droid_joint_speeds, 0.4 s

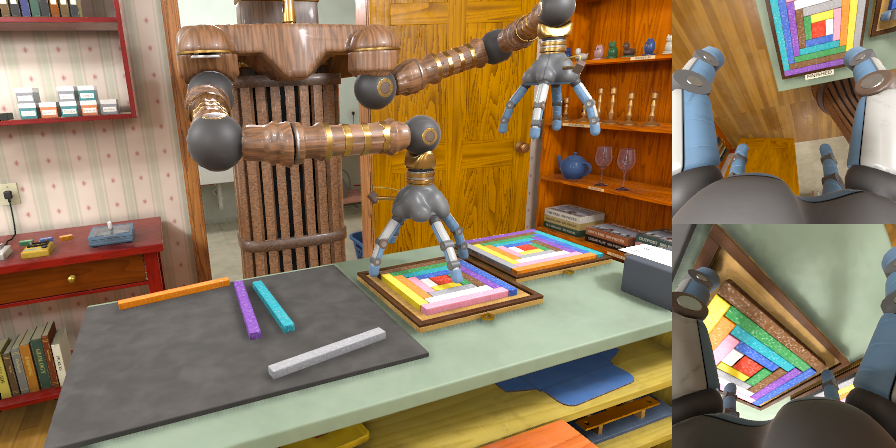R joints 10 79 -92 100 79 -89 -2, 564 140 35, 0 0 -100, -4 100 0, 195, tips 0 -114 176, 140 0 161, 0 114 177, -140 0 161. L joints 97 103 -76 118 108 -96 148, 465 553 297, 0 0 -100, 57 -82 0, 195, tips 0 110 179, 110 0 179, 0 -110 179, -110 0 179. Torso joints 318. Camera 1461 -349 418, -91 30 -27, 32 95 -4

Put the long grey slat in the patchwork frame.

[0.03, 0.09, 0.06, 0.03, 0.10, -0.04, -0.01, 0.00, 0.000, 0.000, 0.000, 0.000, 0.000, 0.000, 0.000, 0.000, 0.000, 0.000, 0.000, 0.000, 0.00, 0.00, 0.00, 0.00, 0.00, 0.00, 0.00, 0.00, 0.000, 0.000, 0.000, 0.000, 0.000, 0.000, 0.000, 0.000, 0.000, 0.000, 0.000, 0.000, 0.001]
